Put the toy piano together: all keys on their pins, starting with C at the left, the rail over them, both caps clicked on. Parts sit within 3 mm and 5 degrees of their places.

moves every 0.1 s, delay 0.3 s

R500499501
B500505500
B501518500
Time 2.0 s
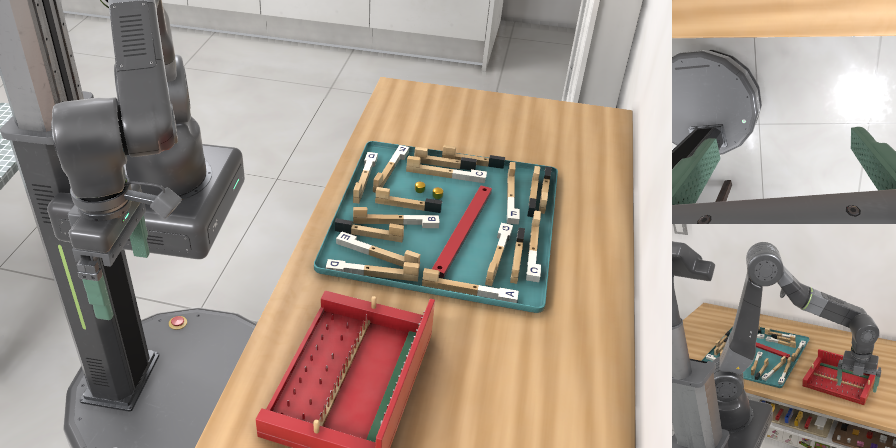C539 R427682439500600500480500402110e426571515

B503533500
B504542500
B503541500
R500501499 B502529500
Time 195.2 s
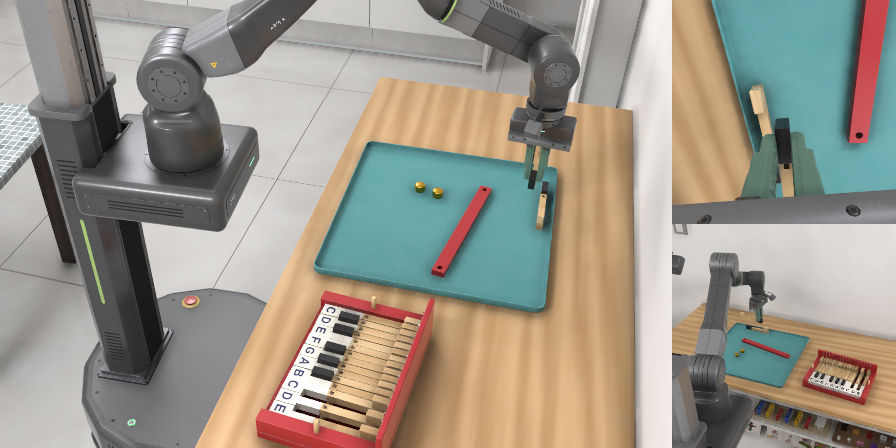C539 R587716547501600500409501541011e509606565

R464498459500516500500
R464499459499516500500
R464500459499515500500
R463500460500515500500
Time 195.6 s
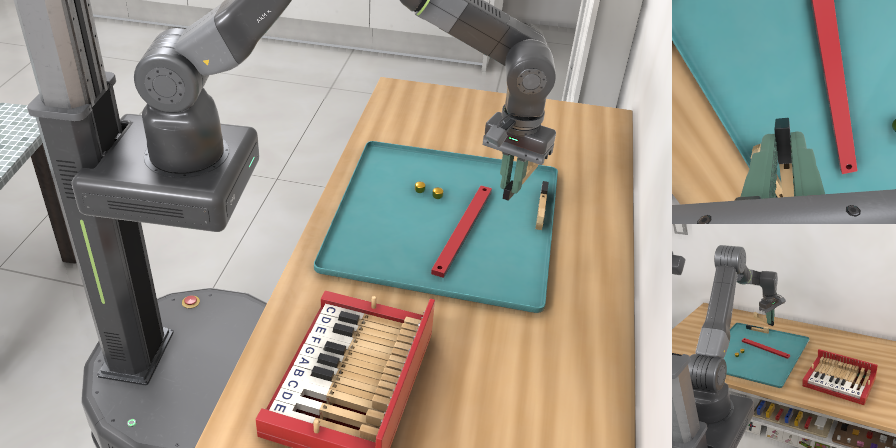C539 R571713529500600500421500562011e501599555

R464499460500515500500
R464499459500515501500
R464499459500515501500
R464499460499516500500
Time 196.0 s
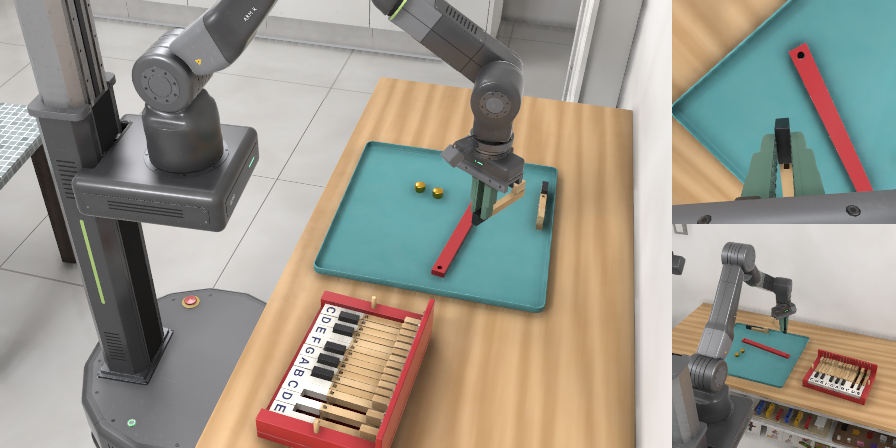C539 R555713511500600500438500579011e494594546

R464499460499516500500
R464499460500515500500
R464499460500515500500
R464499460499515500500
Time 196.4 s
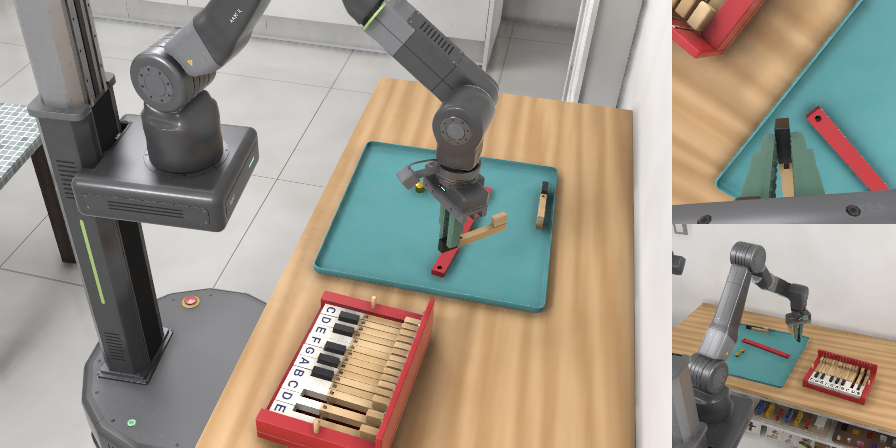C539 R539713492500600500459500591011e487592536

R464500460499516501500
R464500460500516501500
R464501460500515500500
R464502460499515500500
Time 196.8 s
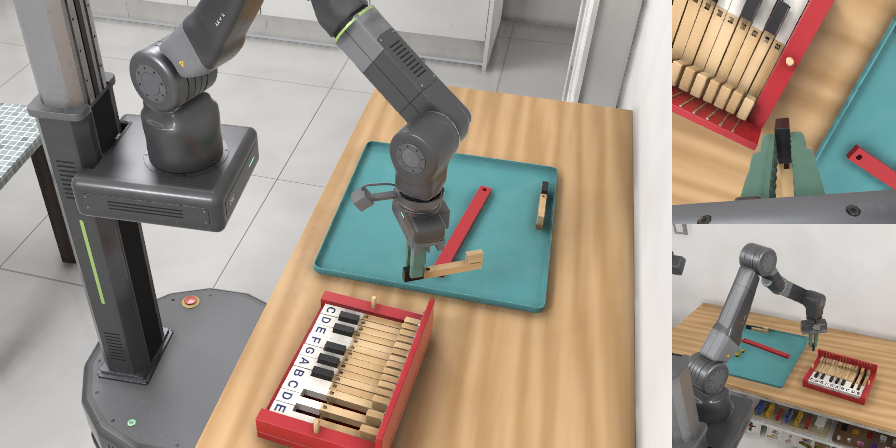C539 R524713474500600500482500598011e480591526

R465503460499515500500
R464504460500515500500
R465503461500515500500
R467502464499515500500
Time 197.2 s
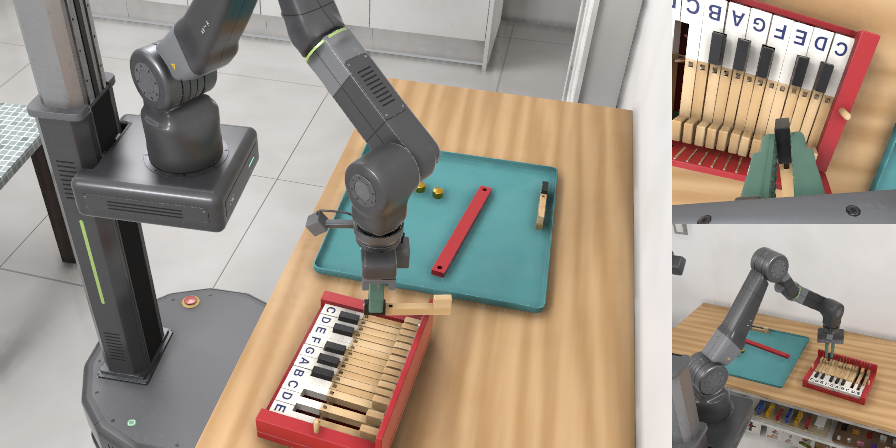C539 R508714456500600500506500600011e473594514

R472501470499512500500
R479500478499509500500
R487500487500505501500
R494499495500502501500
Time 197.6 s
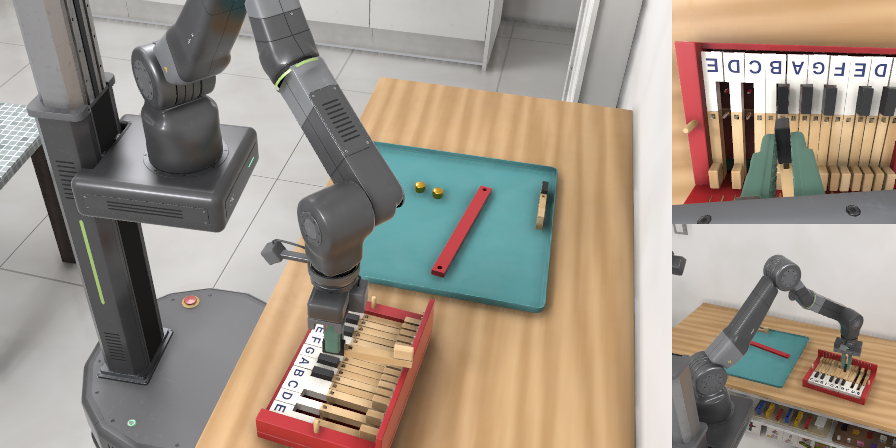C539 R493716439500600500528500596011e467598504

hold
hold
hold
hold
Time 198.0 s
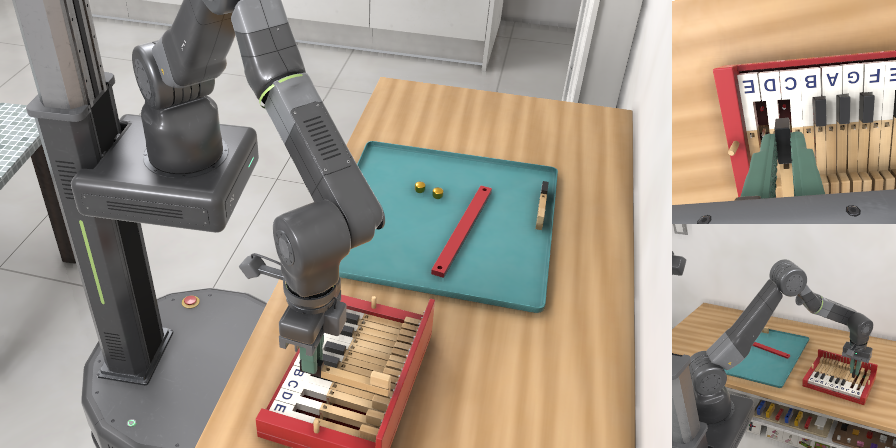C539 R488716434499600500535500594011e465599502

hold
R500507502500500499500
R499515502500501499500
R499517501
R499515501
R499512501
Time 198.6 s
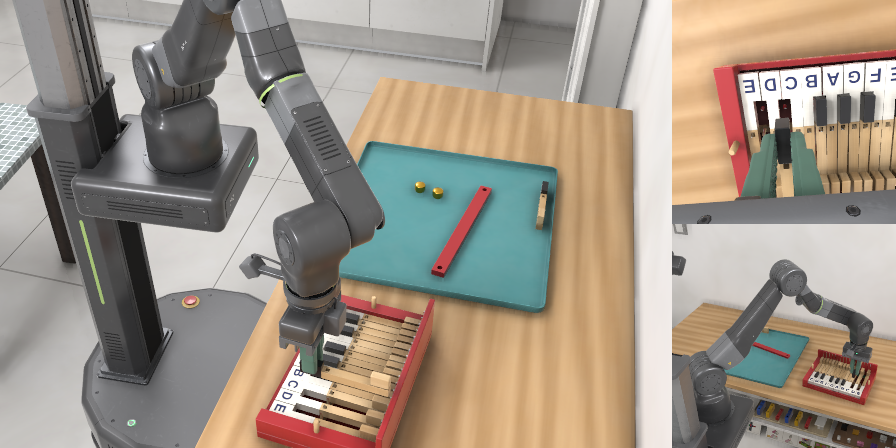C539 R488719434500600500535500594011e466601501

R499510502
R500509501
R500508501
R499510501
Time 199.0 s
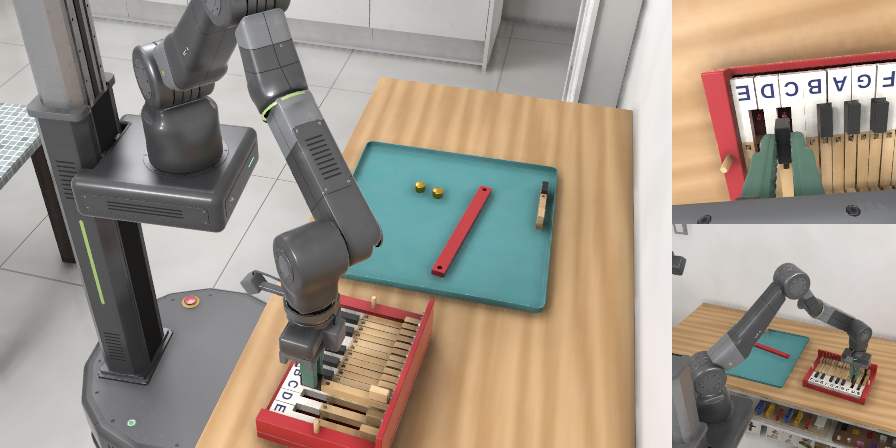C539 R488725434500600500535500594011e467604499

R499511501
R499511501
R500510501
R500512501
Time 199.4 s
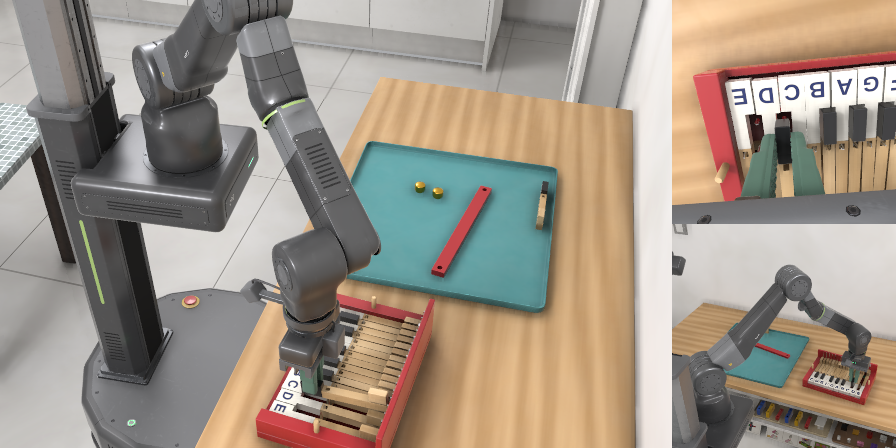C539 R488729434501600500535500594012e468606497

R500514501
hold
hold
R502501500
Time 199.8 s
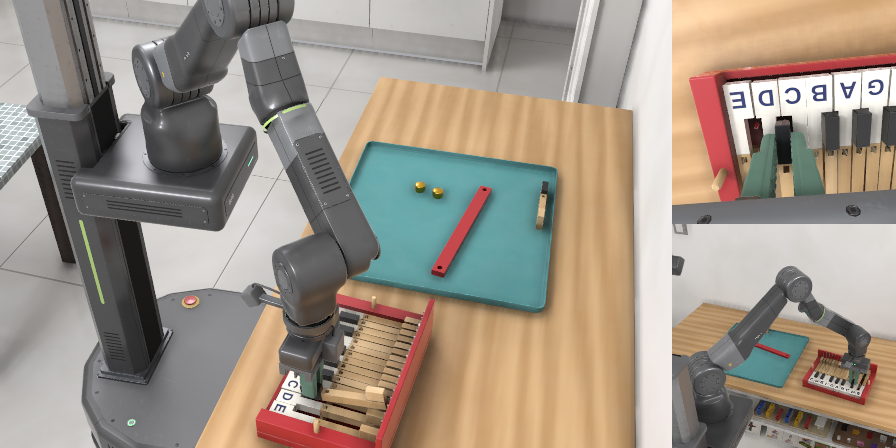C539 R488730434500600500535500594012e468607496

R502489501
R501477501
R499469502
R499471502
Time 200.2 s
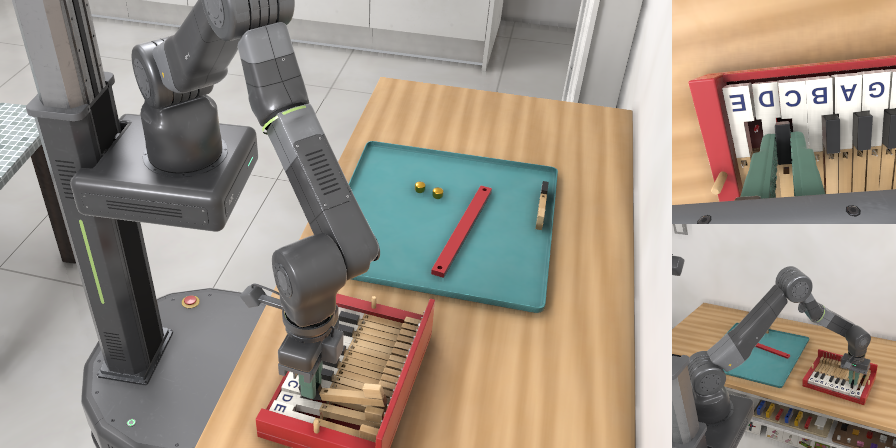C539 R488730434500600500535500594011e468606497

R499478501
R500488500
hold
hold
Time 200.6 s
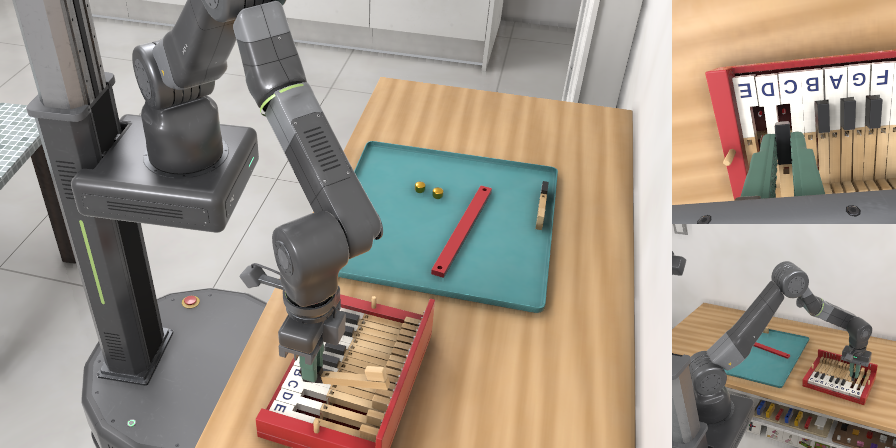C539 R488719434500600500535500594011e465600502

hold
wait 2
R499488501
R501477501
R514477500501500502500
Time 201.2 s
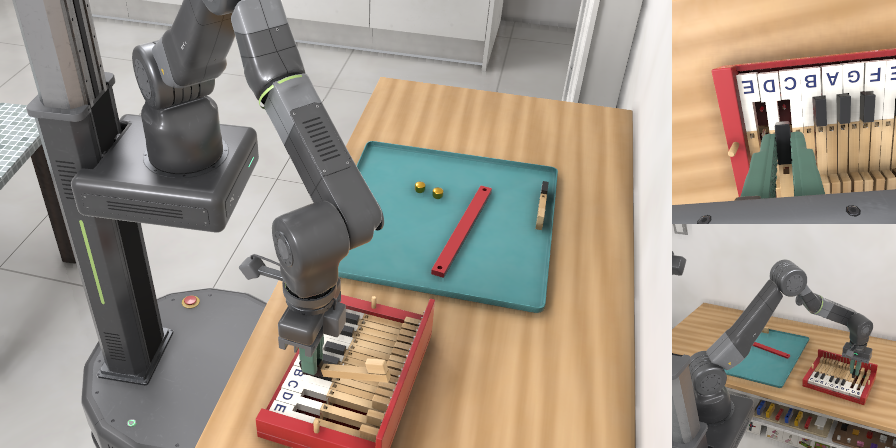C539 R488717434500600500535500594011e465599502

R529485499502500505500
R541492498502500506500
R548497497502500507500
R550499497502500507500
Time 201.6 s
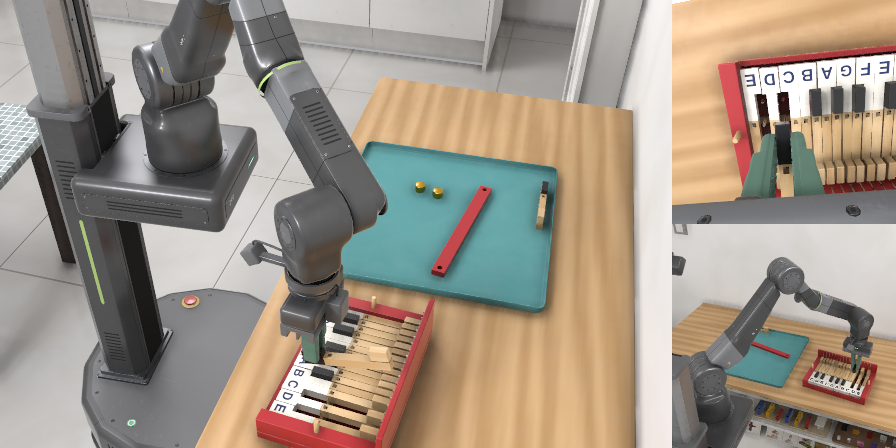C539 R493709433498600501535500594011e468599504

R550500497503500507500
R547499498503500507500
R543499498502500506500
R533499498501500504500
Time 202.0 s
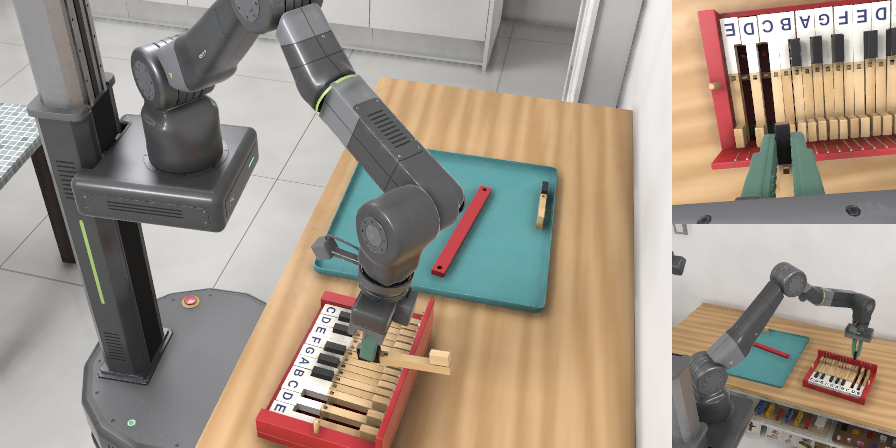C539 R517708431485599506535500594011e483613502

R522499499501500503500
R511499500
R503499501
hold
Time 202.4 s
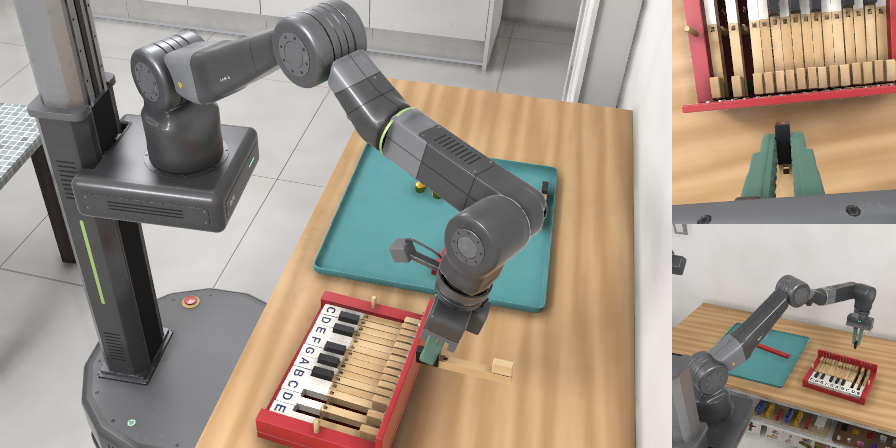C539 R531708430478597508535500594011e494630500

hold
hold
hold
R499513501
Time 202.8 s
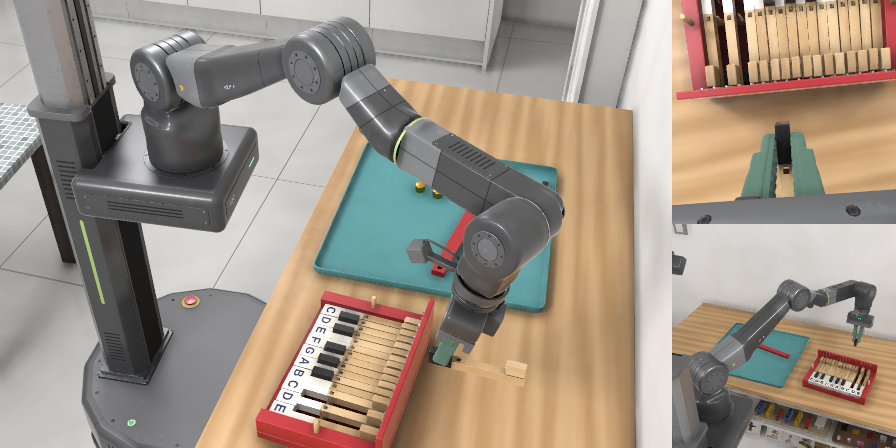C539 R533708430477597509535500594011e494631499

R499529501
R499541501
R499546501
R499545501
R499539501
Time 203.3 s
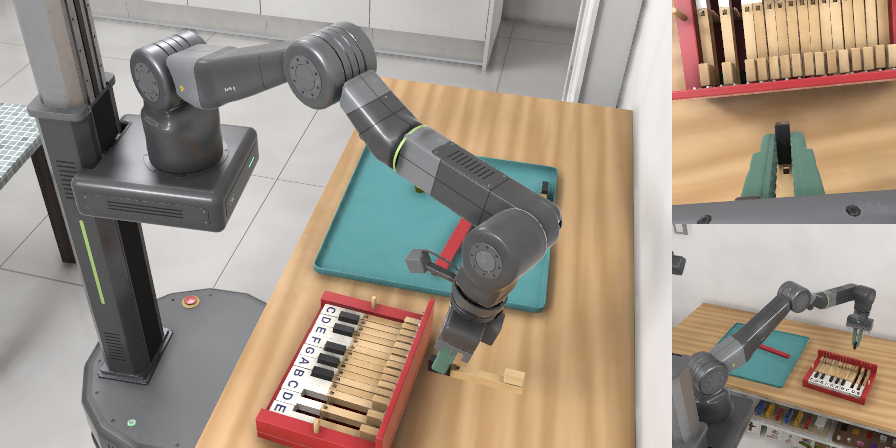C539 R533717430477597509535500594011e496636498

R499527501
R500517501
R500510501
R499507501
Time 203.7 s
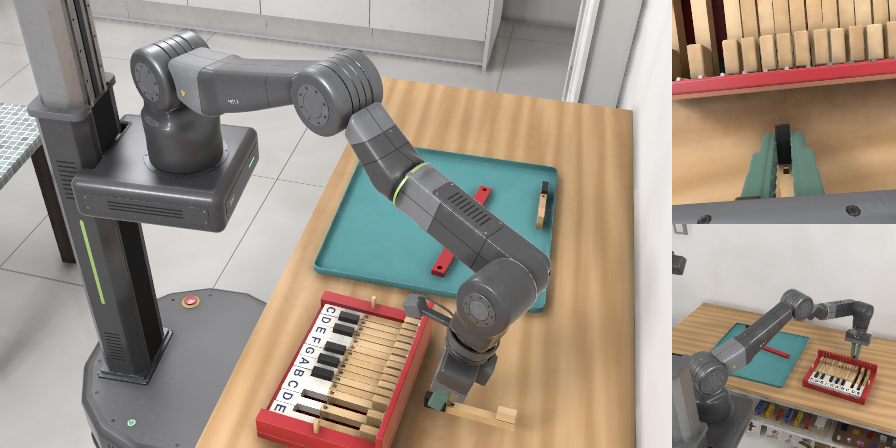C539 R533736430477597509535500594011e498645496

R499502501
hold
hold
R499499501
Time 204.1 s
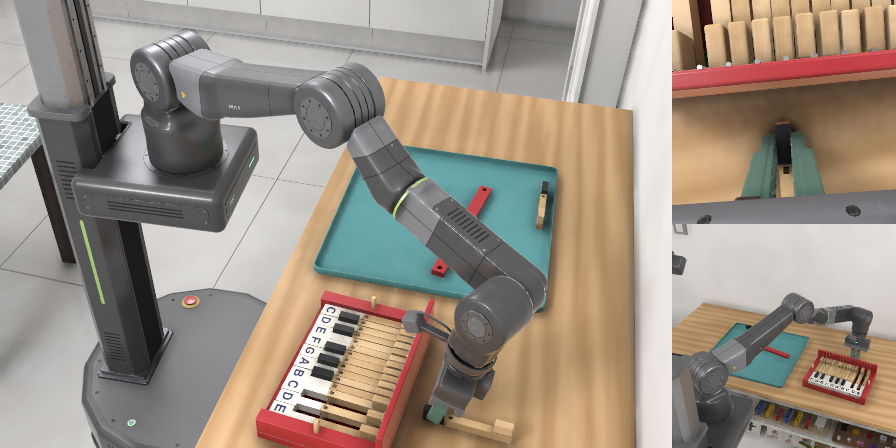C539 R533740430477597509535500594011e498647496

hold
hold
hold
hold
hold
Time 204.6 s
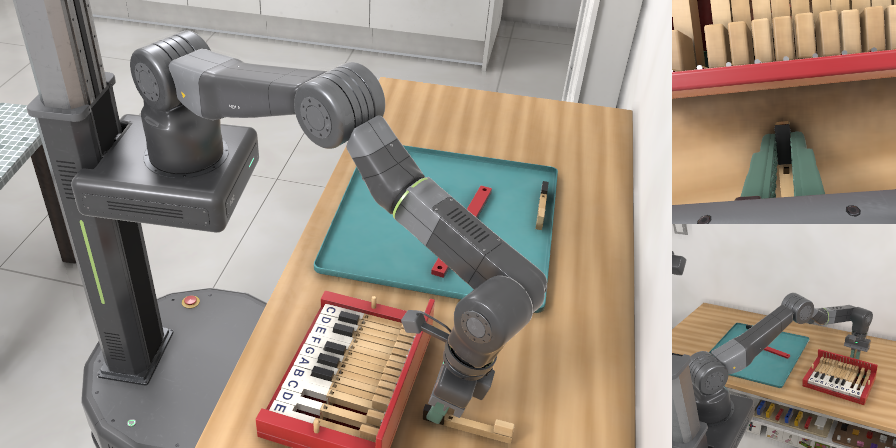C539 R533740430477597509535500594011e498647496

hold
hold
R499499501500500500510
R499499501500500500509
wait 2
R500497501
R502491501
R504485500
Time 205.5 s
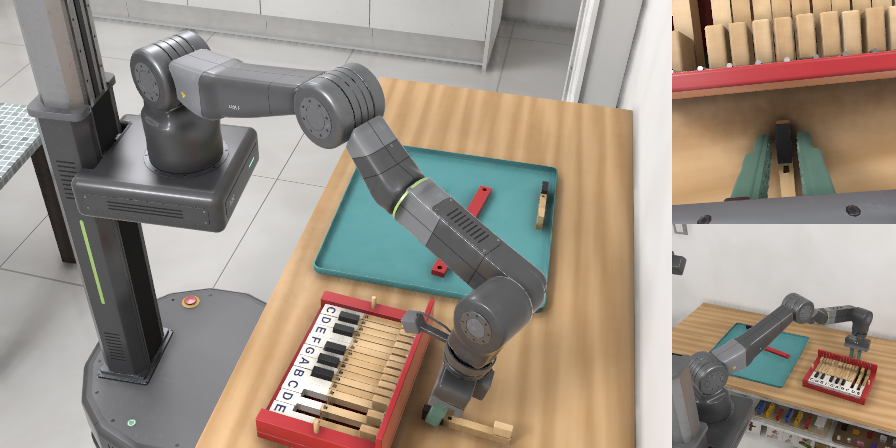C539 R533740430477597509535500594021e498647496

R504480499
R504478499
R504480500
R502486500
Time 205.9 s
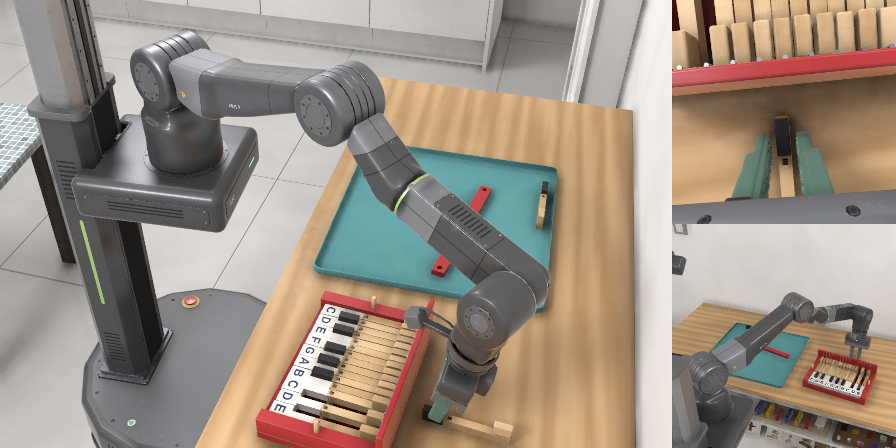C539 R534735430477597509535500594020e498646496

R500492501
R499497501
hold
hold
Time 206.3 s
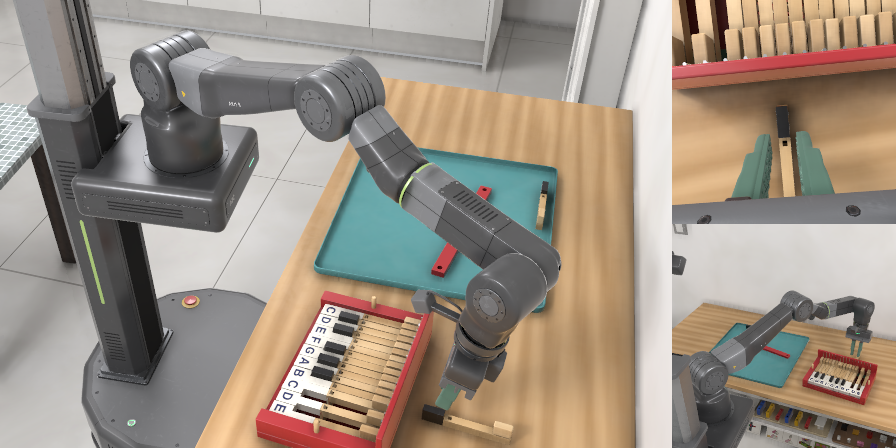C539 R536728429477597509535500594020e498644497

R497502502497500494500
R493505503495500487500
R492504504494500485500
R493506504495500486500
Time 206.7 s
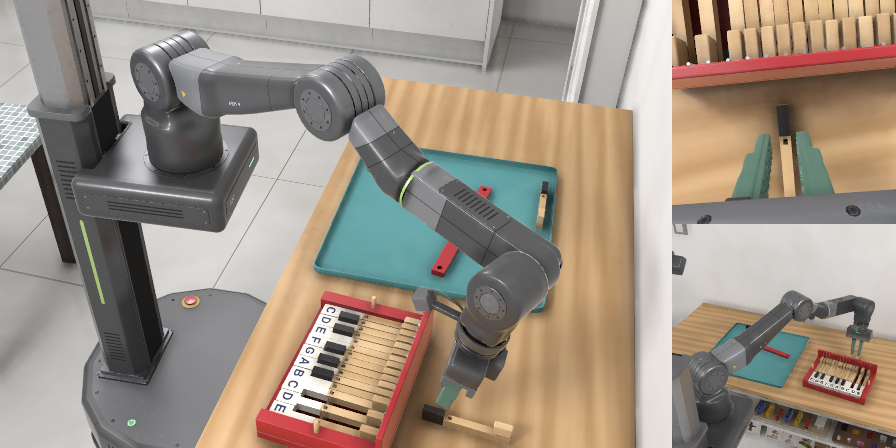C539 R536729429481598507535500594020e497641497

R497504502497500491500
R499500501
hold
hold
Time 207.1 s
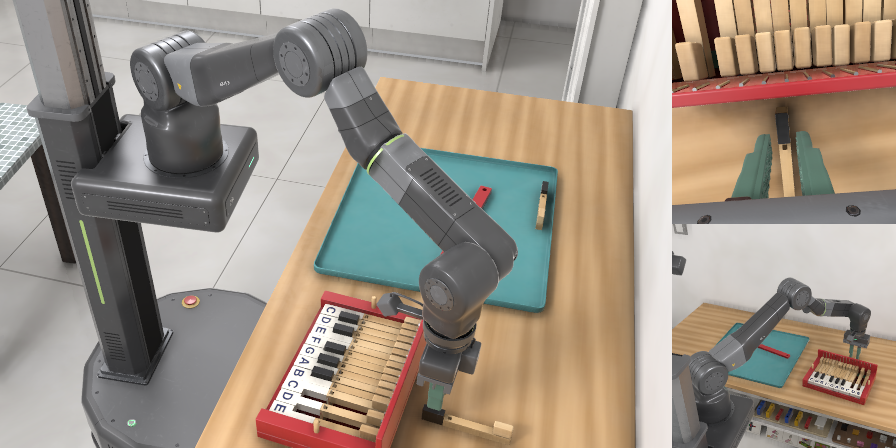C539 R533732430500600500535500594020e491627499

R498509501
R498518500499501500500
R499518500
R499513501500500500500
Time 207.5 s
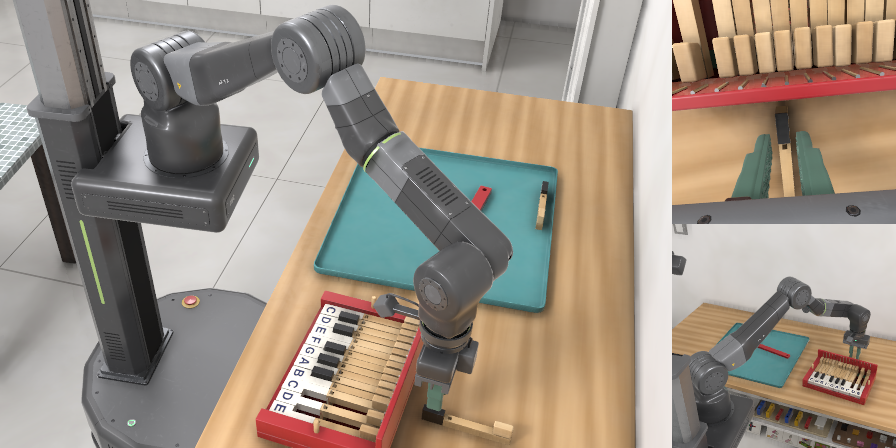C539 R533735430500600500535500594020e491627498

R499507501
hold
hold
R500498501500500500480
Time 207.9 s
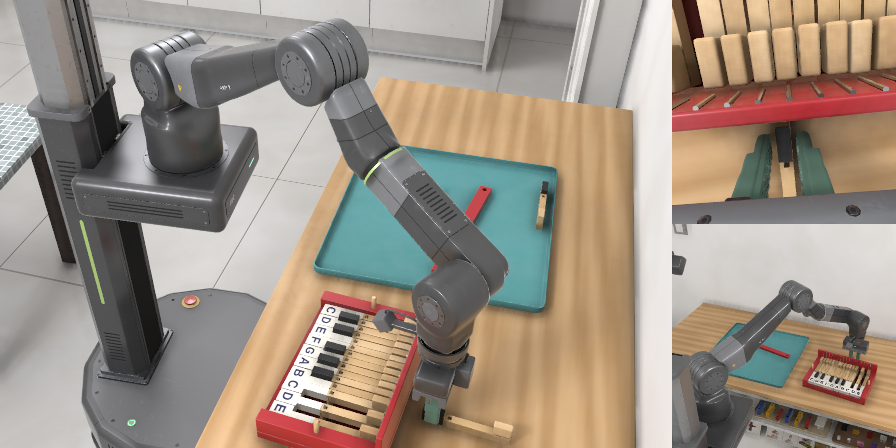C539 R533740430500600500536500593020e492631497

hold
hold
R499499502
hold
R499499501
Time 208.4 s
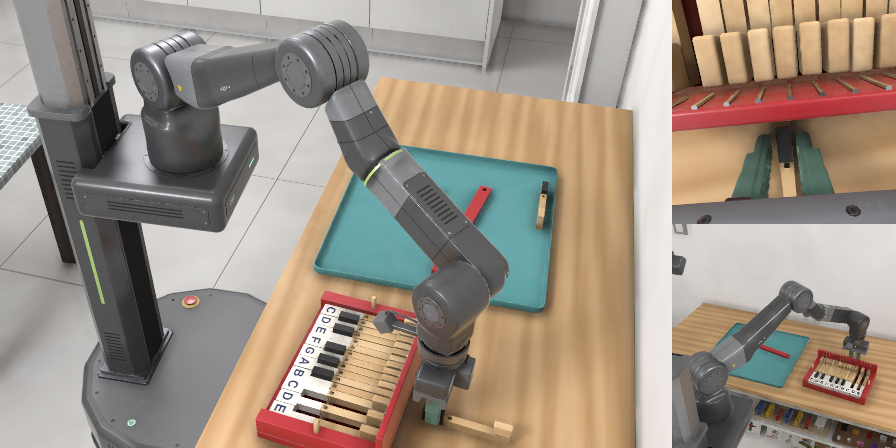C539 R533739430500600500536500593019e492631497

R499497501
R499489501
R499477501
R499464501
R495457501
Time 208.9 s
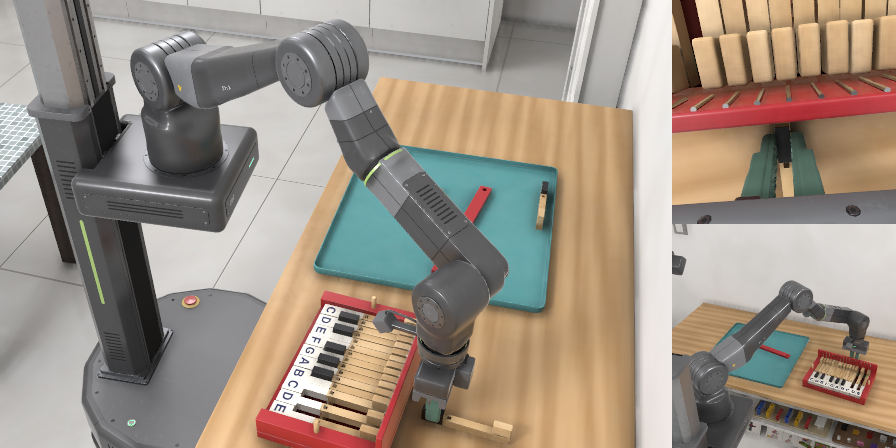C539 R533739430500600500536500593011e492630498

R483457502
R470463503
R459475504500499500500
R452487505
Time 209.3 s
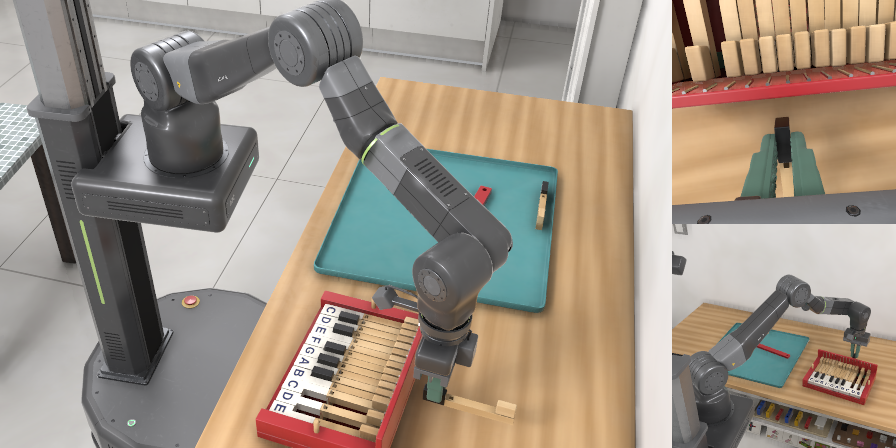C539 R530721430500600500536500593011e487619501

R449497506
R449502506
R452504505
R457503504
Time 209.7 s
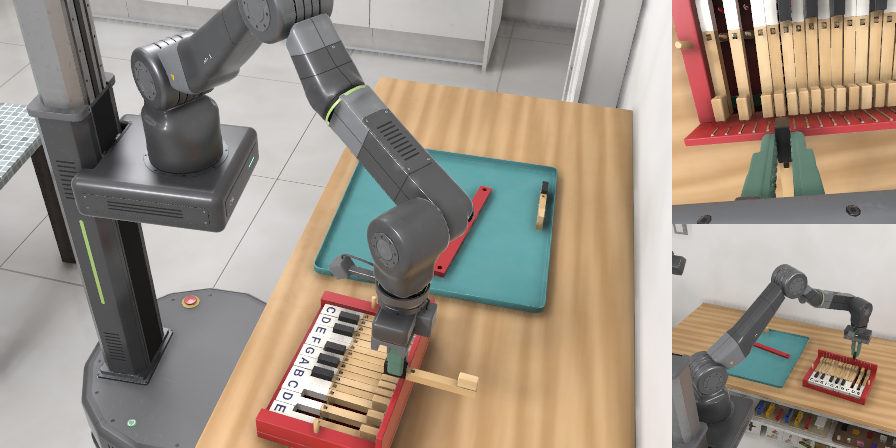C539 R513714432500600500535500594011e475606503

R466502504500499500500
R476500503
R488500502
hold
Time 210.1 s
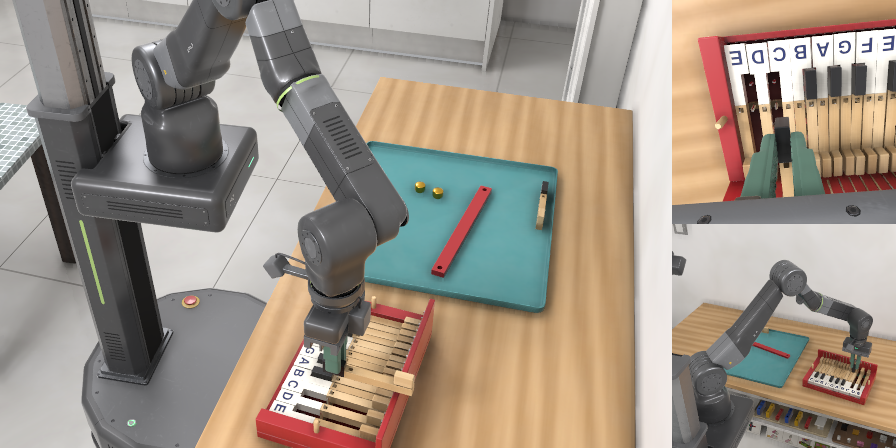C539 R493716433500600500535500594011e466600502

hold
hold
hold
R500507501500501500500
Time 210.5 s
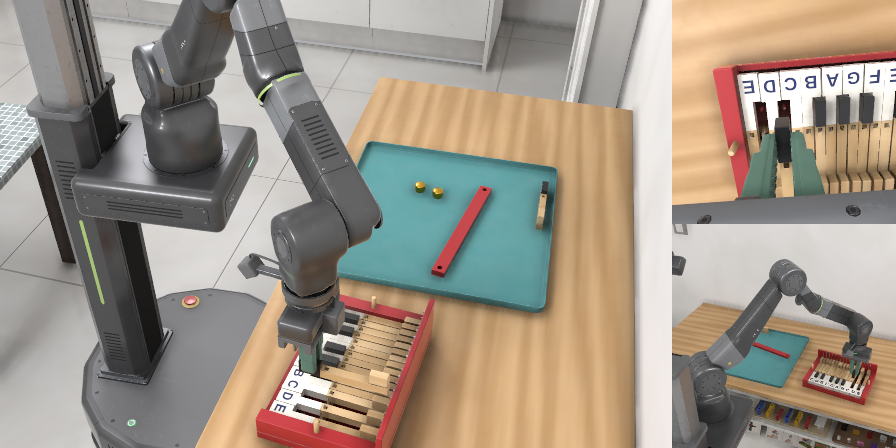C539 R488716434500600500534500594011e465599502

R500515501499502500500
R500517501
R499514501
R499511501
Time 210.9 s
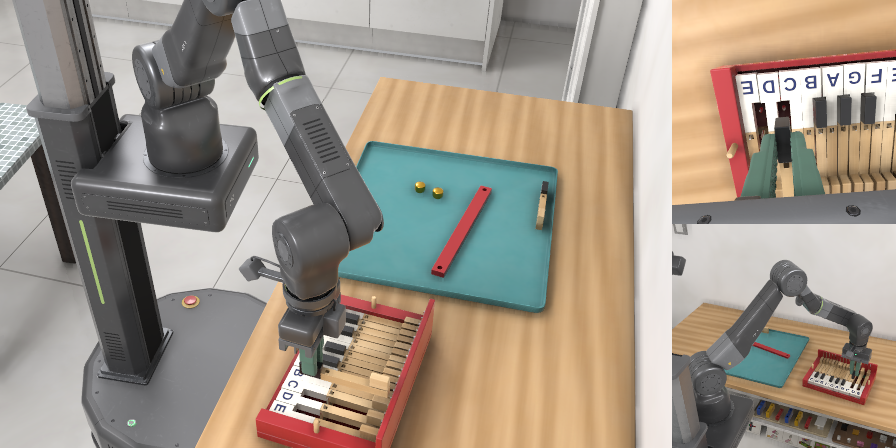C539 R488720434500600500536500593011e466601501

R499510501
R499509502
R499508502
R500508501
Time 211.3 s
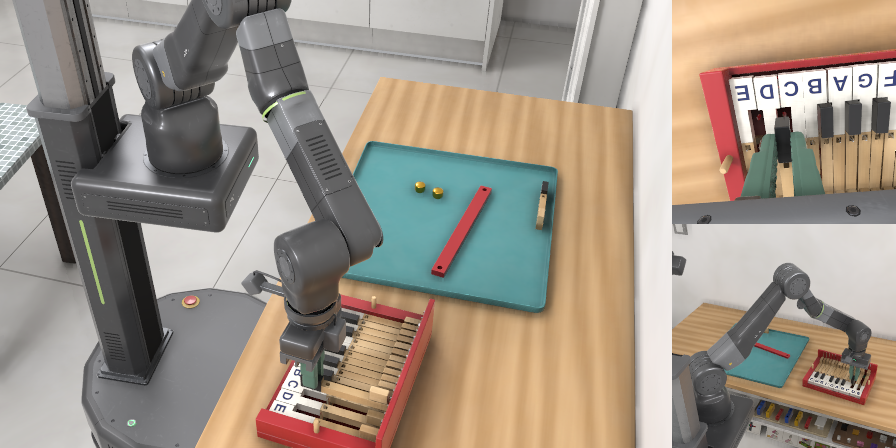C539 R488726434500600499536501593011e467604499

R500509500
R499509501
R499507501
R499506501
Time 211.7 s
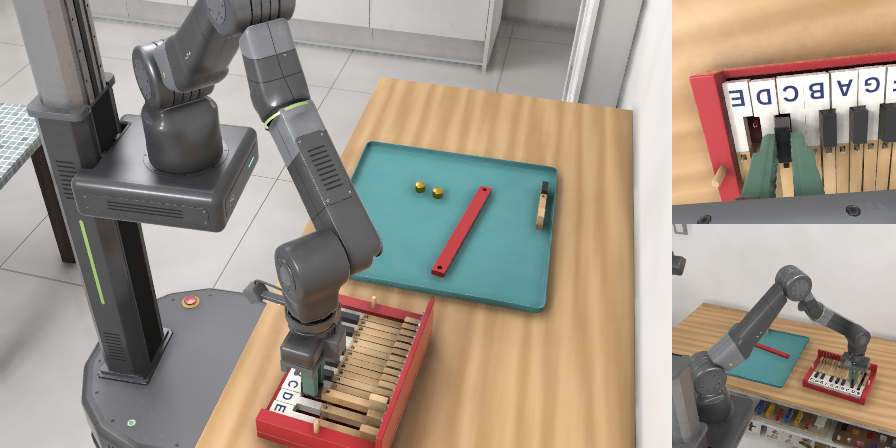C539 R489730434500600499536501593011e469606497

R500505501500500500500
hold
R499500501
hold
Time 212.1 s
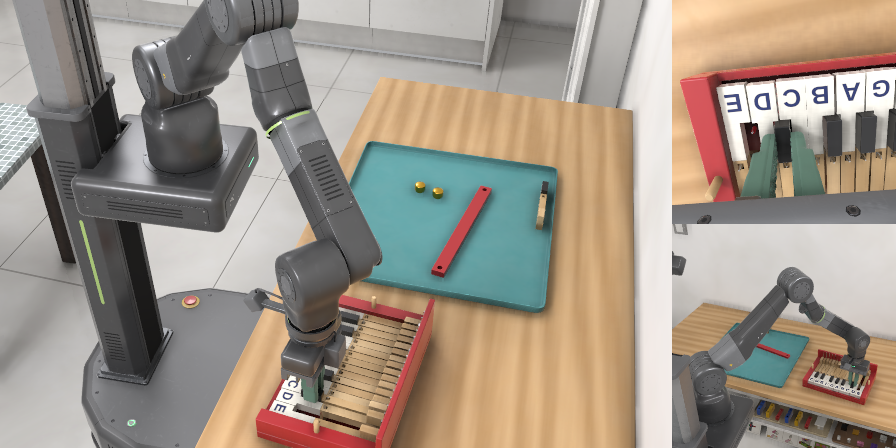C539 R488734434500600499536501593011e469608496

hold
R500499501500500500510
R500499501500500500506
hold
R499499501
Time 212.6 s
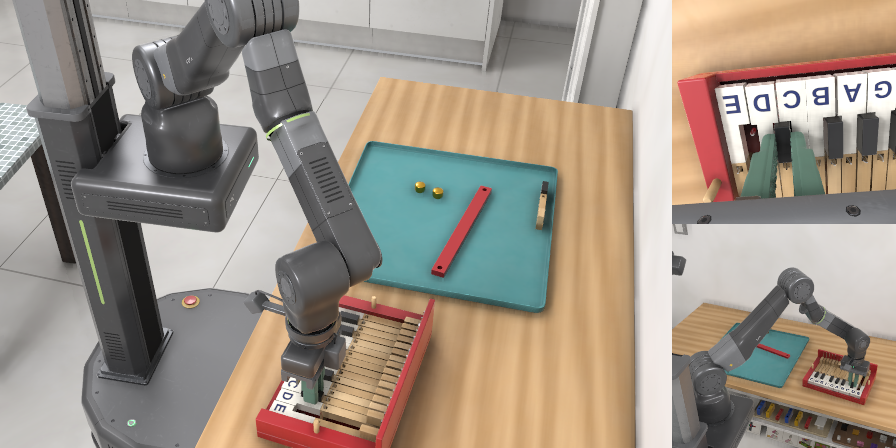C539 R488734434500600500536501593011e469608496

hold
hold
R499497501
R499488501
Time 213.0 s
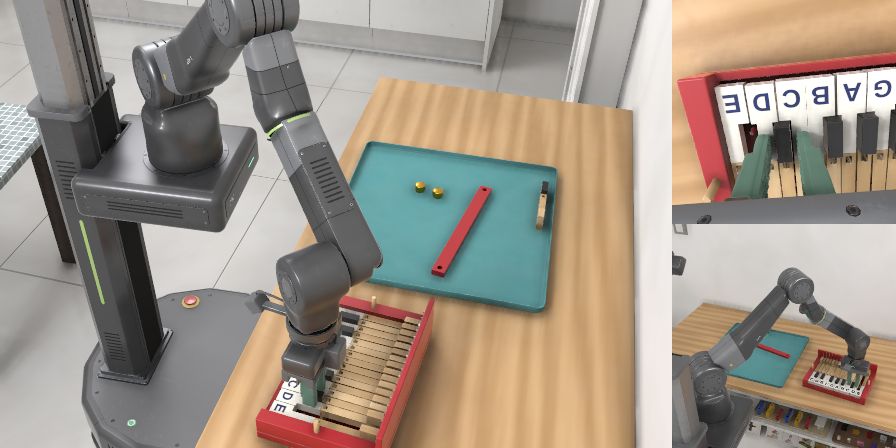C539 R489734434500600500536500593019e469608496

R500477502500499500500
R506467508500495500500
R513463517500491500500
R523471529500488500500
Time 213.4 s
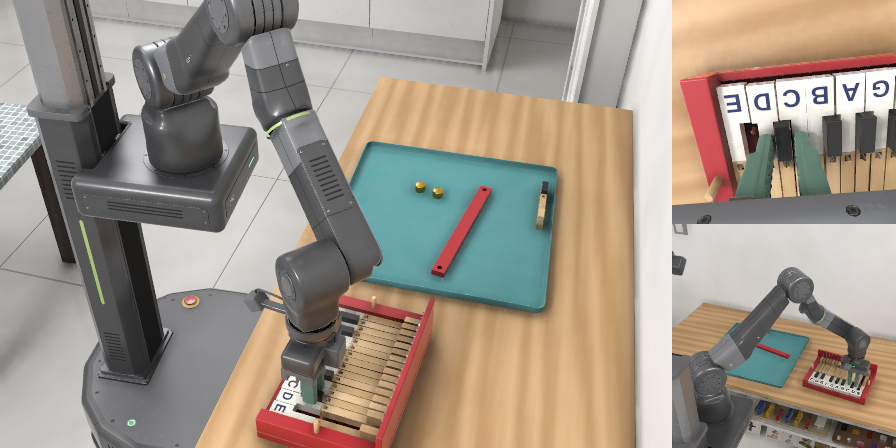C539 R488730434500600500536500593017e468605498

R530483537500486500500
R534493541500486500500
R534497542500486500500
R534499542500486500500
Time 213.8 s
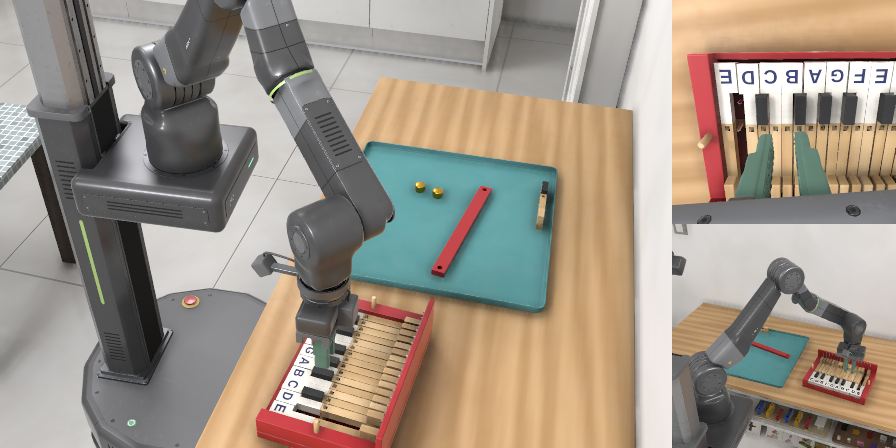C539 R496717443500600499521501598017e470596509

R534499542500486500500
R534499542500486500500
R533499542501486500500
R534499542501485499500
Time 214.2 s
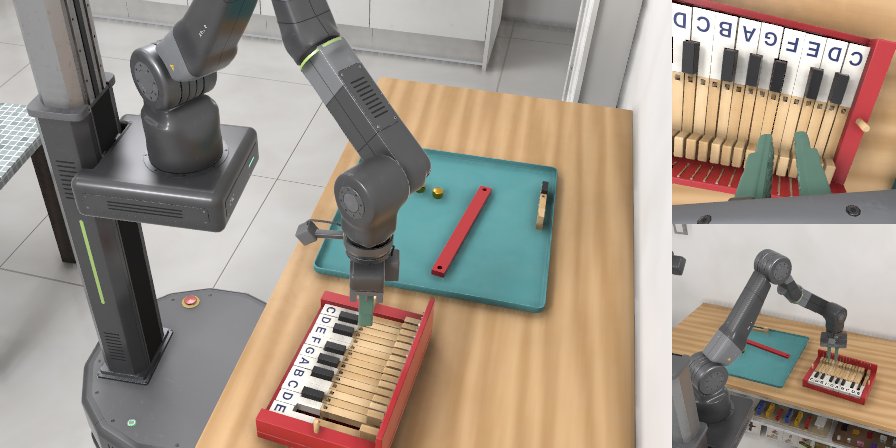C539 R512716461499600499500501600017e477593520

R534499542500486499500
R534499542500486500500
R534499542500486500500
R534499542501486500500
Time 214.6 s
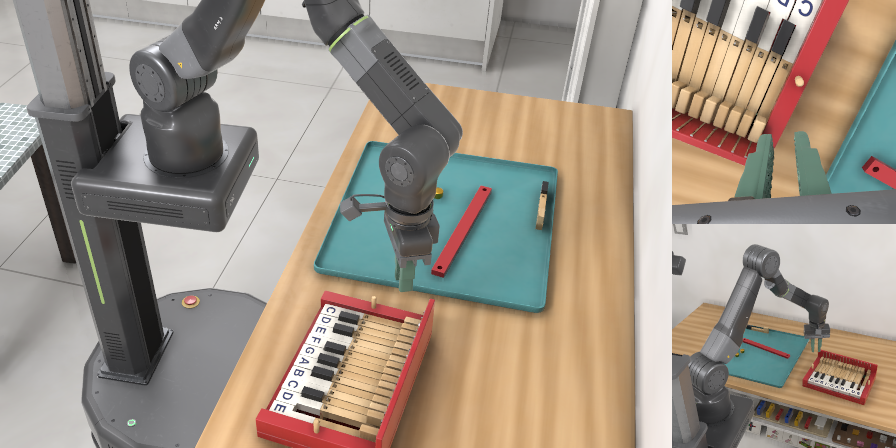C539 R527716480500600499477501597017e484592531

R534499542501486500500
R534499541500486499500
R533499541500486499500
R533499542500486500500
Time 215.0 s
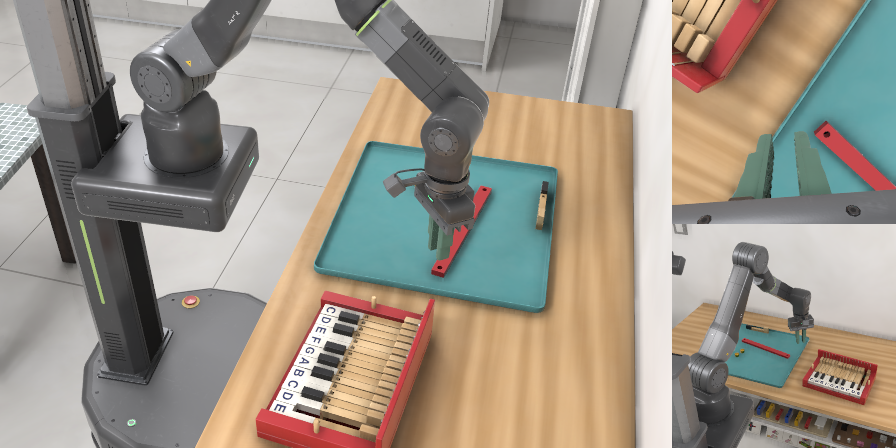C539 R543716498499600499457500590017e491594541

R534501542500486500500
R534504541501486500500
R533506540501486499500
R533510540500486499500
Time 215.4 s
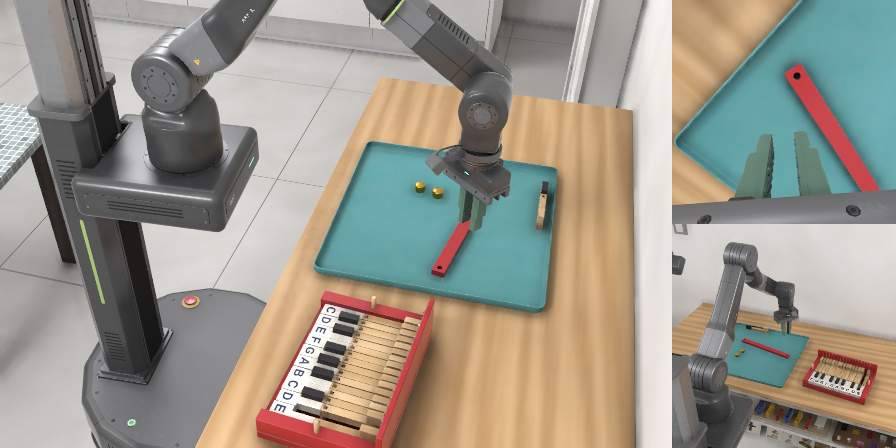C539 R558716516499600499438501579017e498597551

R532513540500486500500
R532515540501486500500
R532515539501486499500
R532515539500486499500
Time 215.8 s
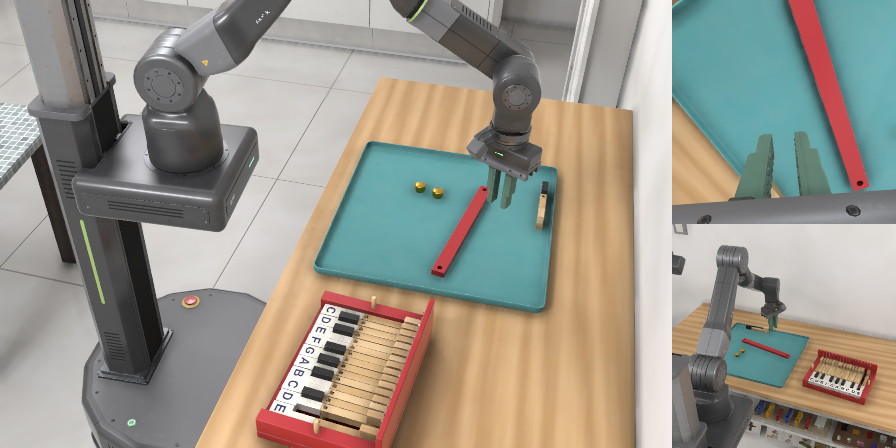C539 R573720534500600499423500563017e507605561

R532514539500486500500
R531511538500486500500
R529508535501488499500
R522504527501491499500
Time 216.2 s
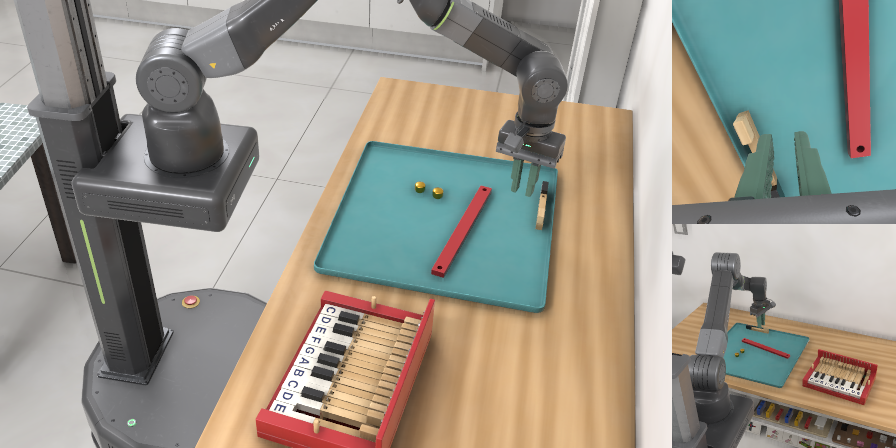C539 R588727552500600499411500545017e516616570

R515501519500493499500
R507499509
hold
R499499499
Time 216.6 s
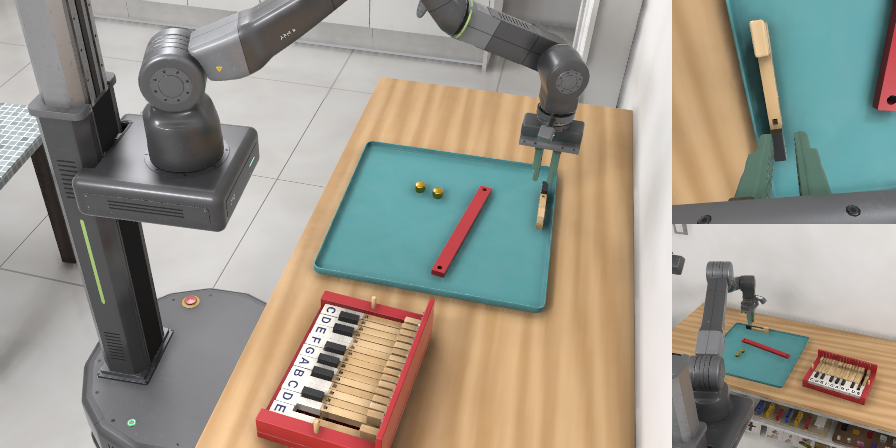C539 R600731566500600500404500530017e520626577

hold
hold
hold
hold
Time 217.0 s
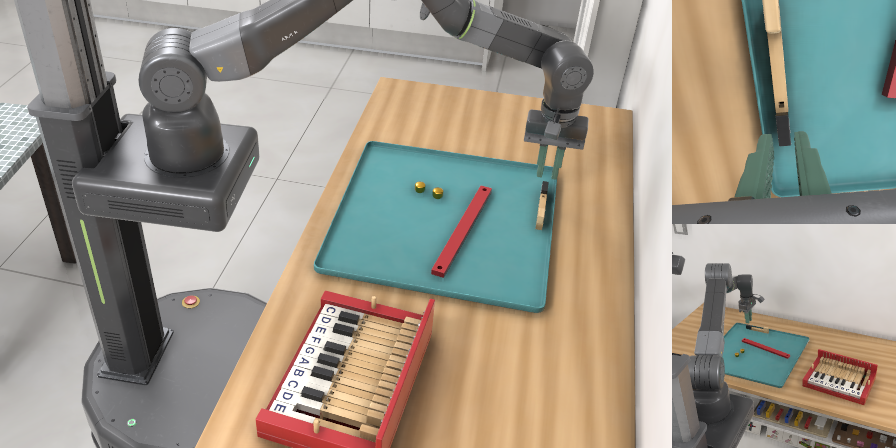C539 R601730567500600500404501528017e521626577

R499499499
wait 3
R499509499500500500503
R499518499
R500519499
R499513499
R498507499
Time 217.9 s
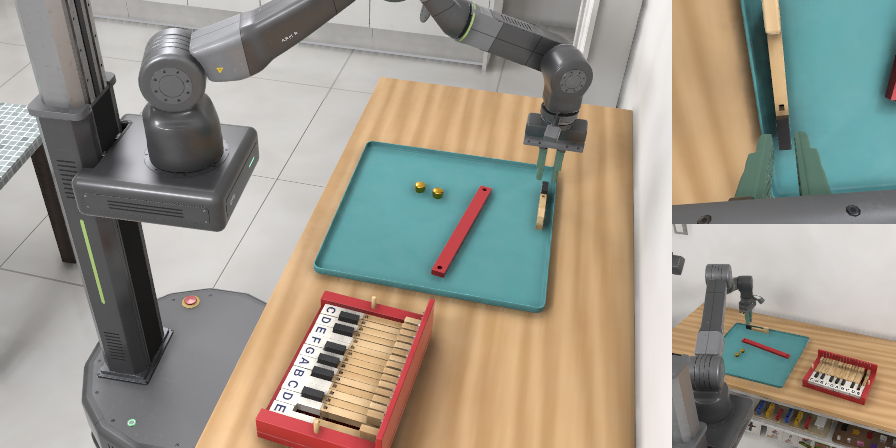C539 R601735567500600500404500528017e522629577

R499501500
hold
hold
hold
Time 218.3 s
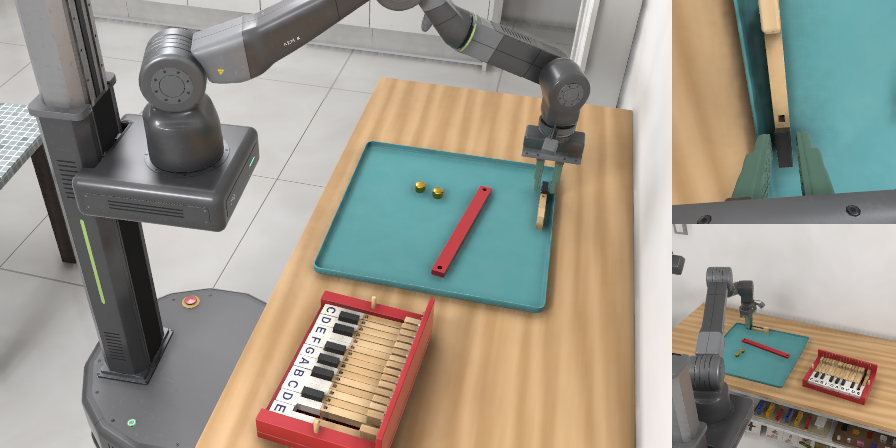C539 R601739567500600500404500528020e523631577

hold
R499499500500500500480
hold
hold
R499499499
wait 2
R499493500
R499482500
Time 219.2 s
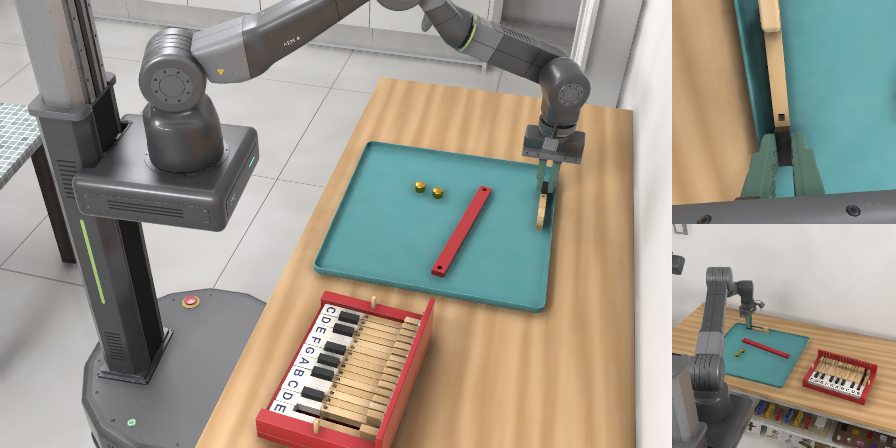C539 R601739567500600499404500528011e523631577

R498469499500498500500
R497458497500496500500
R491455489500493500500
R481461477500490501500
